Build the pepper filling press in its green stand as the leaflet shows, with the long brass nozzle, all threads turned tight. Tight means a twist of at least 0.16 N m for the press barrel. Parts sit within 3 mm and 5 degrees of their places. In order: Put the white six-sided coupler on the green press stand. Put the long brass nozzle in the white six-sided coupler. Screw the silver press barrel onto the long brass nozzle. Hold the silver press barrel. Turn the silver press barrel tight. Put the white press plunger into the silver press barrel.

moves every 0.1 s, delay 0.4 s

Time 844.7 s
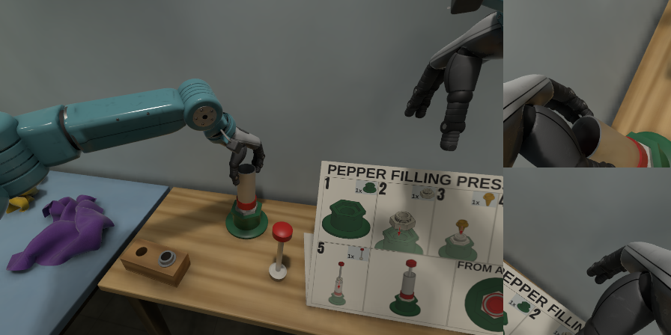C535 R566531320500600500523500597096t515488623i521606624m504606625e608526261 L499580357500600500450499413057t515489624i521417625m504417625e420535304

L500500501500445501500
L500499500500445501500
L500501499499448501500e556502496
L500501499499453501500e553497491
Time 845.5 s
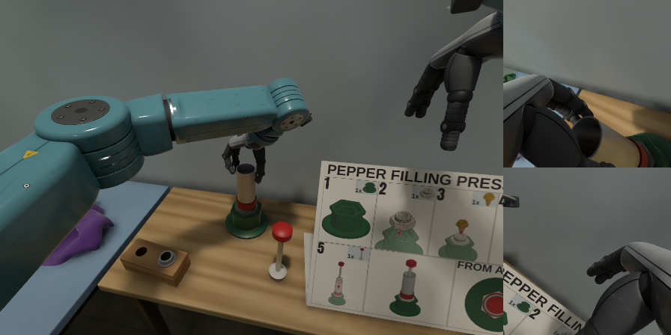C535 R566531320500600500523500597096t515488623i521606624m504606625e608526261 L499580357500600500586500450057t515489624i521417625m504417625e459532306

hold
Lt500498500i500502500m500502500
Lt500495500i500505500m500505500
hold
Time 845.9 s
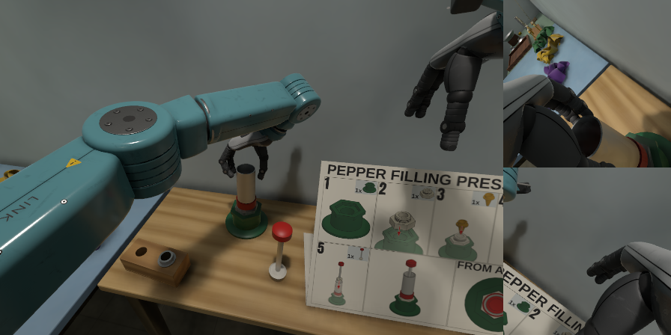C535 R566531320500600500523500597096t515488623i521606624m504606625e608526261 L499580357501600500596500473057t515489624i521417625m504417625e468533303

Lt500496500i500505500m500505500
Lt500496500i500505500m500505500
Lt499496500m500505500
Lt499496500i500499500m500505500
Li500502500m500501500
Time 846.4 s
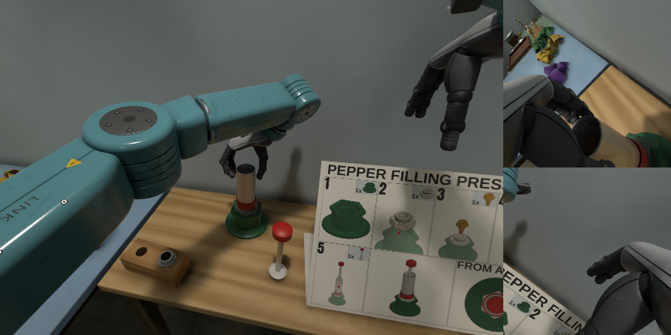C535 R566531320500600500523500597096t515488623i521606624m504606625e608527261 L499580357500600500596500473048t516485624i521422625m504421625e468533303

Lt501487498i499508499m501504499
Lt502477495i499515497m501507497
L500500499500501500500t502474494i499516497m500509497
L500500499500515500500t502473493i499518496m500511497e482492505
L500500500500532500500
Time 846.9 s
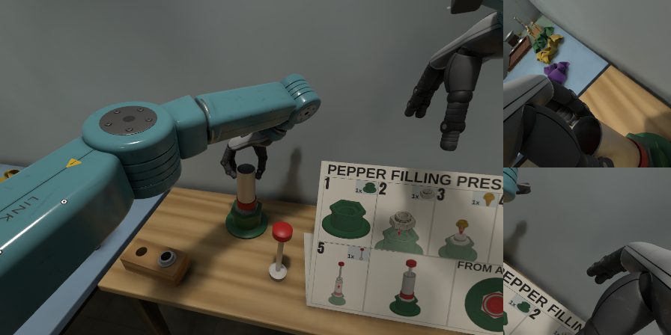C535 R566531320500600500523500597096t515488623i521606624m504606625e608527261 L499580358500600500596500473042t515482625i521425625m504425626e468533303

L500500500500543500500
L501500499500549500500e449490506
L501500499499553500500
L500500499499555500500e446497499
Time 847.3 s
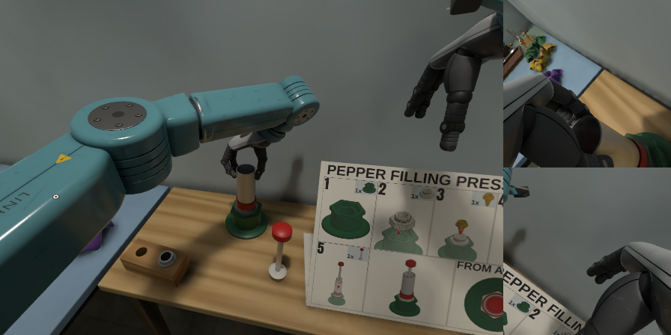C535 R566532320500600500523500597096t515488623i521606624m504606625e608527261 L499580358500600501588500452040t516481624i521426625m504426625e460531305

L500500499500555500500
L500501499500555500500e453506494
L500501499500554500500
L499501499499551499500
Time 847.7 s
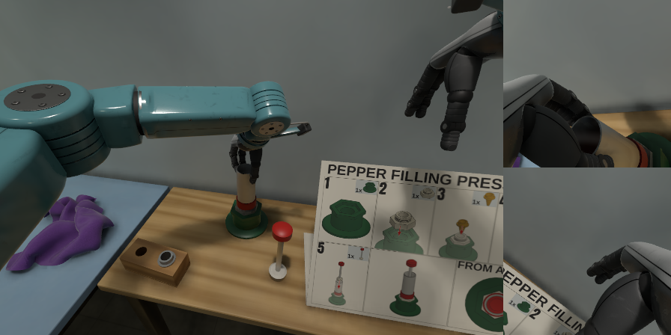C535 R566531320500600500523500597096t515488623i521606624m504606625e608526261 L499580357500600500529500404040t516481624i521426625m504426625e438528306

L499501500499548499500t500474493
L499501501500547500500
L499501501500546500500
L499500501499546500500
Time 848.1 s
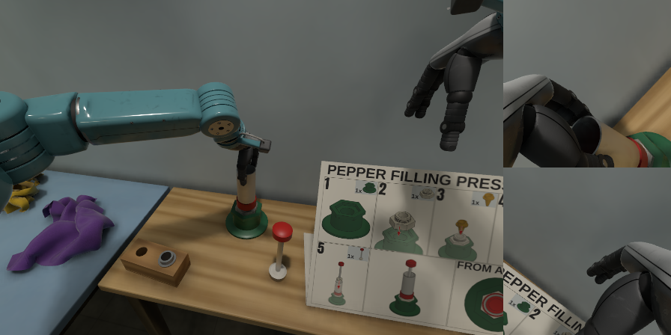C535 R566531320500600500523500597096t515488623i521606624m504606625e608527261 L499580357499600500452500412040t516481624i521426625m504426625e421532304

L499501500499547500500
L500501500500546500500
L500501500500542500500
L500501501500539500500
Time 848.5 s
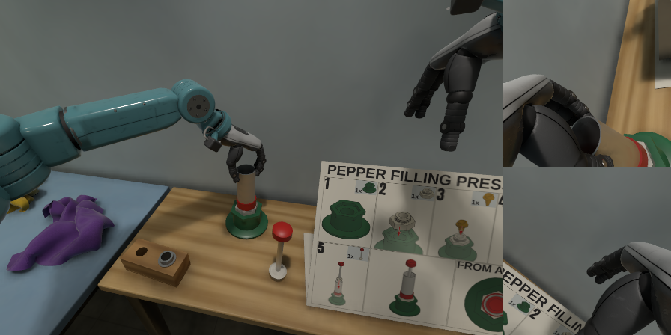C535 R566531320500600500523500597096t515488623i521606624m504606625e608527261 L499580357499600500407499463040t516481624i521426625m504426625e421539305

L500501500501532500500
L500501500501517501500
hold
L500500500500501501500
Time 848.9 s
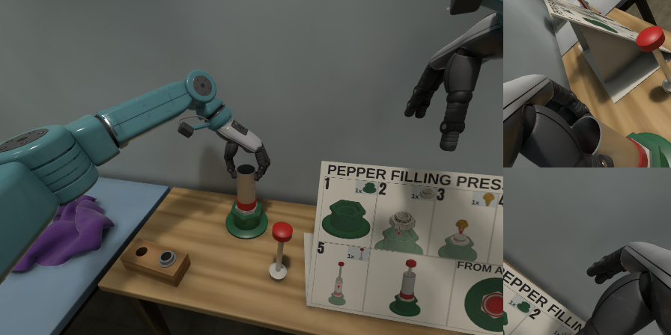C535 R566531320500600500523500597096t515488623i521606624m504606625e608527261 L499580357501600499403501525040t516481624i521426625m504426625e438542308

hold
hold
L500500500501499500500t500484496i500510498m500506498
Lt500497500i500502500m500501500
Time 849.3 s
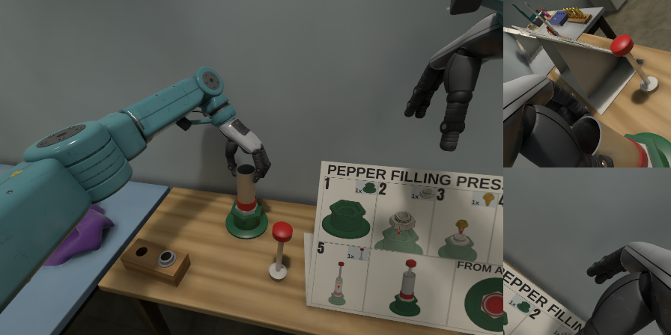C535 R566531320500600500523500597096t515488623i521606624m504606625e608527261 L498580357500600500408500539040t515481624i521426625m504426625e445541308

L500500501500499500500t500501500i500499500m500499500
L500500501500498500500t500501500i500498500m500498500
Lt500501500i500498500m500498500
L499501500500496500500t500502500i500498500m500498500
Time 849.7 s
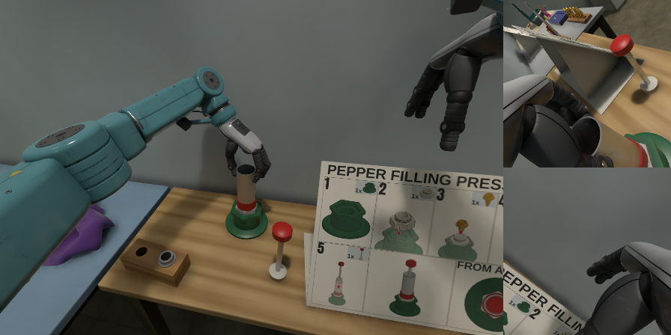C535 R566531320500600500523500597096t515488623i521606624m504606625e608527261 L499580357500600500408500539042t515483624i521426625m503426626e444541308

L500500500500483500500t500507500i500493500m500494500
L500500500500469500500t500506500i500493500m500494500
L500500500500462500500t500503500i500496500m501495500
L501500499500457499500e458494492
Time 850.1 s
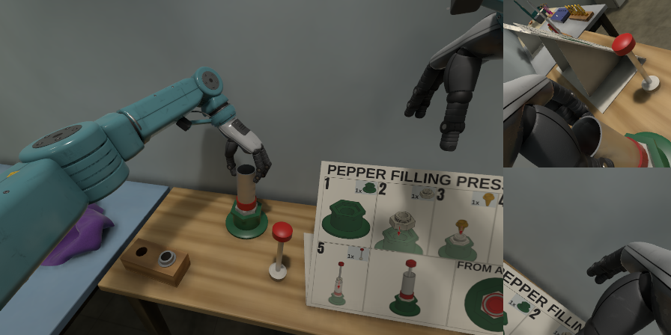C535 R566531320500600500523500597096t515488623i521606624m504606625e608527261 L498580357500600500406500535046t515485625i521423625m503423626e442541308

L501500499500454499500
L500500499500454499500
L501499500500454499500
L501500500500453499500e500490499
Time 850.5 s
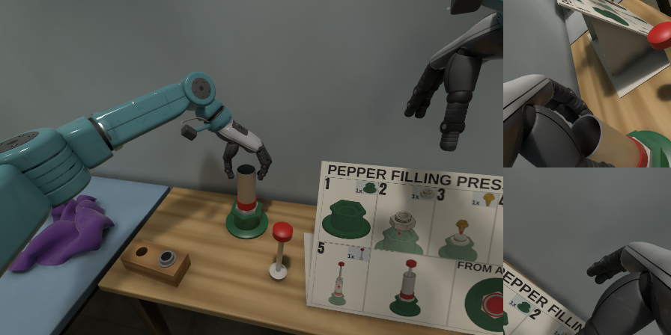C535 R566531320500600500523500597096t515488623i521606624m504606625e608527261 L499580357499600501402499483057t515490625i521417625m504417626e425542306

L501500501500451499500
L501500501500448499500
L501500501500446500500
L500500501500445500500
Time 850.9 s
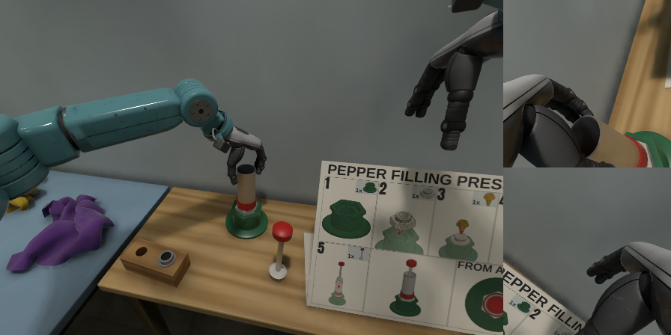C535 R566531320500600500523500597096t515488623i521606624m504606625e608526261 L499580357499600500435499424057t515489625i521417625m504417626e419536304

L500500501500445500500e549492506
L500500501500445501500
L500499501500445501500e555498499
L500500499500448501500
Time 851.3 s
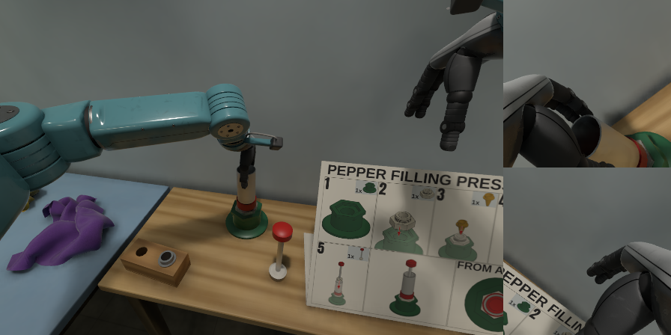C535 R566531320500600500523500597096t515488623i521606624m504606625e608527261 L499580357501600500507500400057t515489625i521417625m504417626e431533307

L500501498499453501500e552497491
L500501499499457500500
L500498500500471500500
L500501499
